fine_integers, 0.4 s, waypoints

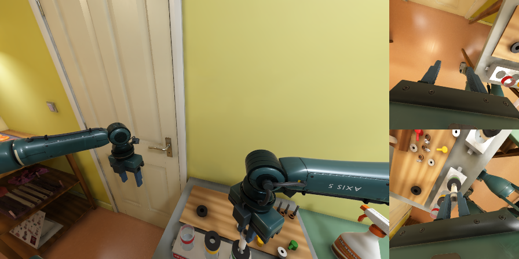R 344 -39 204, 0 -1 -100, -71 -70 1, 16. L 401 380 191, 1 0 -100, 0 -100 0, 61. Base. Camera 117 28 588, 86 28 -42, 31 -95 0
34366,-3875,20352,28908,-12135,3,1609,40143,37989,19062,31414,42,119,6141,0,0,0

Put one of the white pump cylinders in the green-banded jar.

34341,-3881,15410,28931,-12139,2,1017,40136,37991,19073,31413,45,119,6141,-21,-2,0
